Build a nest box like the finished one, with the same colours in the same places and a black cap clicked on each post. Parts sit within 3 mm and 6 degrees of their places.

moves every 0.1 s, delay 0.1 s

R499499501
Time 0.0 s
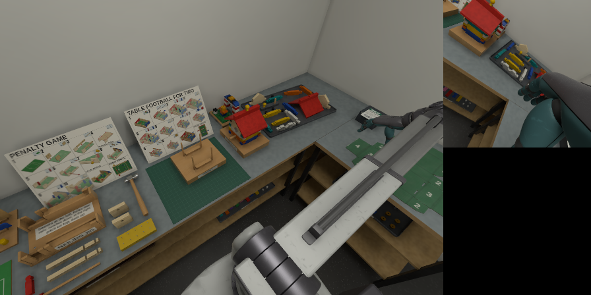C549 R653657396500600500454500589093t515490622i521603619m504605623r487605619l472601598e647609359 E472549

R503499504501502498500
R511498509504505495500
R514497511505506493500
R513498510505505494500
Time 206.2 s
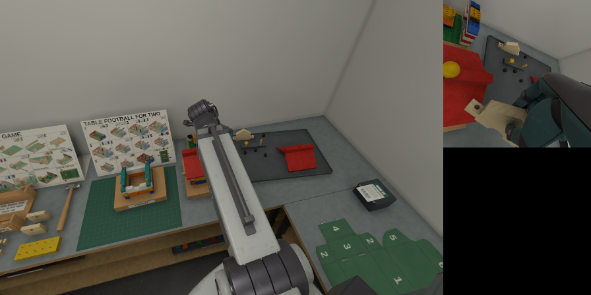C546 R493658399514594470546521586013t514534621i523562623m506562622r492529564l483531557e485607366 E464546

R446499490501492504500
R445500490502491505500
R445501489503490505500
R446502489504490505500
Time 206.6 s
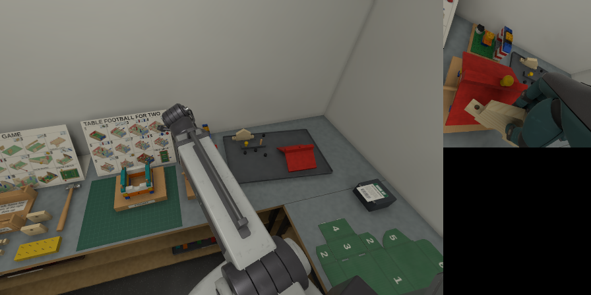C546 R470658394512596473532522592013t514534621i523562623m506562622r492529564l483531557e471607359 E464546

R446503490504491506500
R446504490505490506500
R446505490506490505500
R446506490506489505500
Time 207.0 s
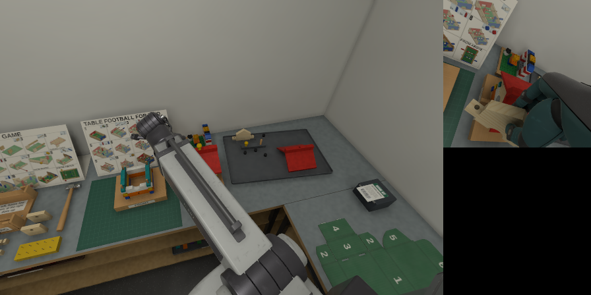C546 R446659389509598482517517597013t514534621i523562623m506562622r492529564l483531557e457608351 E464546

R446508490506488506500
R447512491506488506500
R447514492507488505500
R449518492506487504500
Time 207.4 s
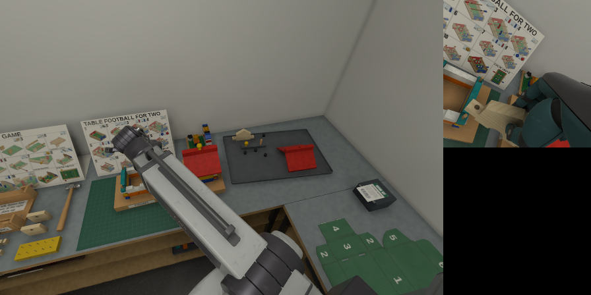C546 R423662384504600492499508600013t514534621i523562623m506562622r492529564l483531557e444612344 E464546

R453522493506486504500
R464525495504486503500
R475525497502488503500
R486519499501492502500
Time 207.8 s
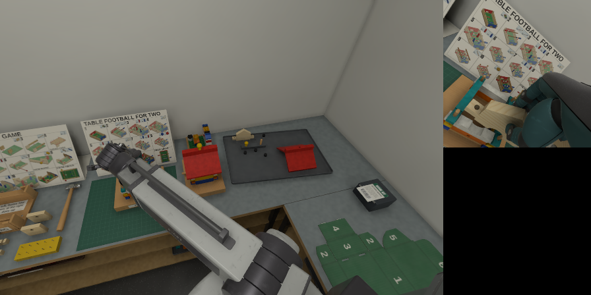C546 R404671380501600501478499598013t514534621i523562623m506562622r492529564l483531557e433621339 E464546

R494513501501495501500
hold
R500502502500499501500
R500500501
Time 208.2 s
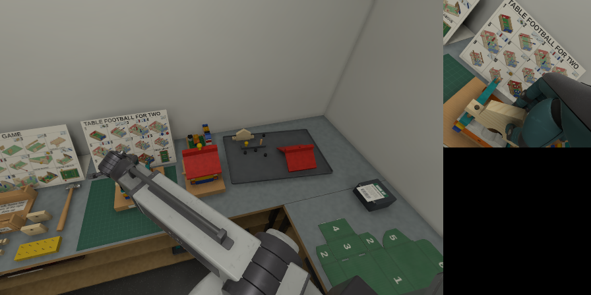C546 R400677380499600503470497595013t514534621i523562623m506562622r492529564l483531557e432626339 E464546

hold
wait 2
R501501502
R502501502
hold
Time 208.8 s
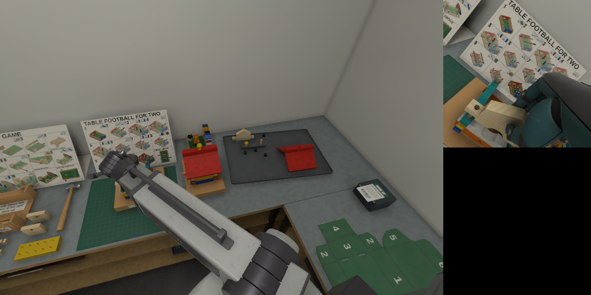C546 R400678380499600502470497595013t514534621i523562623m506562622r492529564l483531557e432627339 E464546

hold
hold
R500502502500501499500
R500504502499502499500
R500504502499502500500
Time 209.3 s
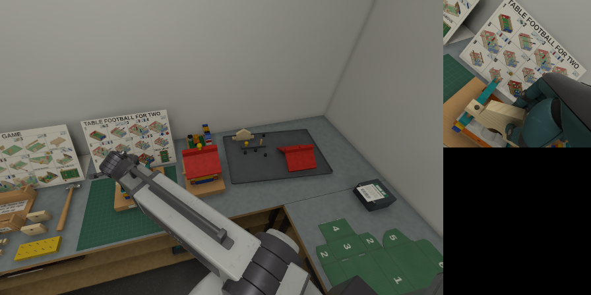C546 R400678380499600503470497595013t514534621i523562623m506562622r492529564l483531557e432627339 E464546

R500504502500501500500
R500507501
R501509501
R501509501
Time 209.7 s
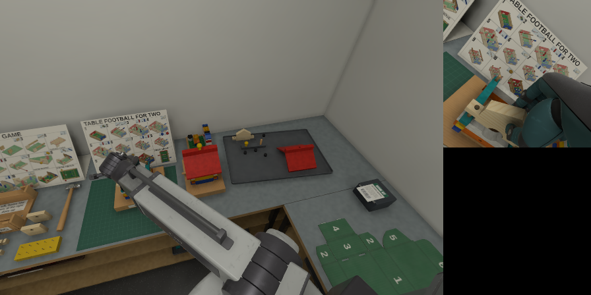C546 R400680380500600502472498596013t514534621i523562623m506562622r492529564l483531557e431629339 E464546

R501507500
R501505500
R501505501
hold
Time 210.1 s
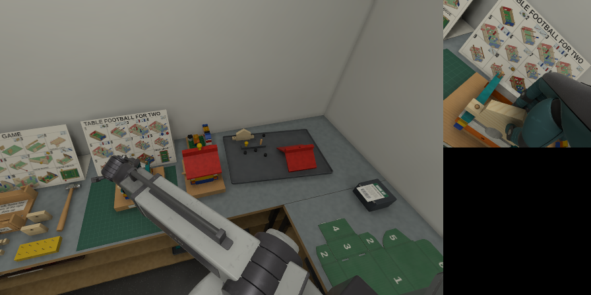C546 R400684380500600502472498596013t514534621i523562623m506562622r492529564l483531557e432632339 E464546

R500501501
hold
hold
R500502501
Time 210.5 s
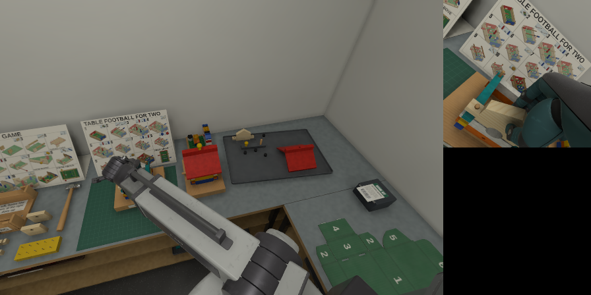C546 R400685380500600502472498596013t514534621i523562623m506562622r492529564l483531557e432632339 E464546

R500503501
R500503501
R501502501t501513495i499493498m500493497l500501500
R501501501t500505498i500498499m500498499r500500499l500501500
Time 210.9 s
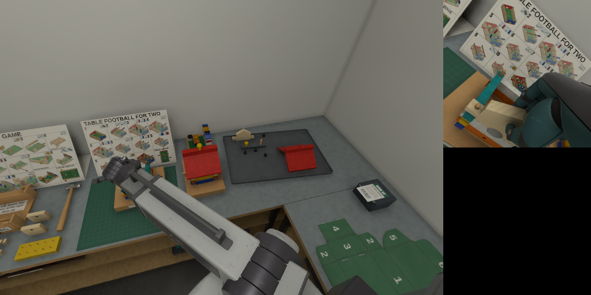C546 R400686380500600502472498596013t514534621i523562623m506562622r492529564l483531557e431633339 E464546

Rt500499500i500501500m500501500r500500501l500500501
Rr500500501l500499500
Rt500499500m500501500
Rt500499500i500501500r500500499
Rt500497500i500503500m500503500
Rt500496500i500504500
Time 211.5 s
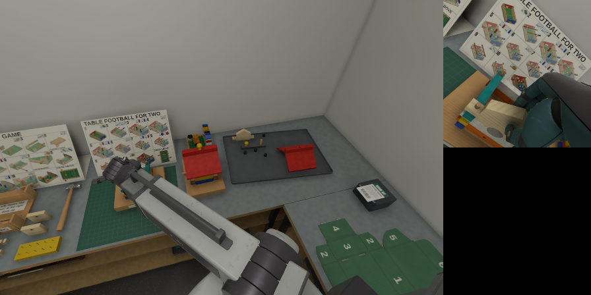C546 R400686380500600502472498596017t514532621i523564623m506564622r492529565l483530556e432633339 E464546

Rt500497500i500502500
Rt500498500i500501500r499501505l500500502
Rt501499501m500501500r499501506l500501508
Rt501499501l500500507
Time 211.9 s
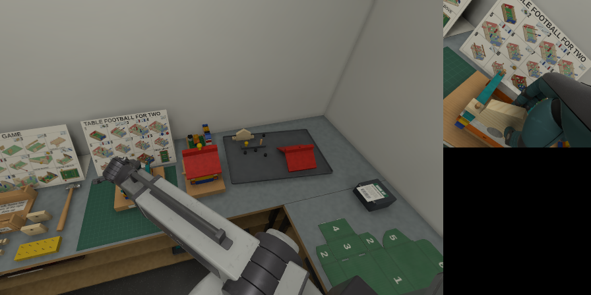C546 R400686380500600502472498596023t514528621i523567623m506567622r492529565l482530557e432633339 E464546

Ri501501500r500501504l500502510
Rr500501503
Rr500501503
R500499501t500498500i500502500m500502500r500501503l500501504
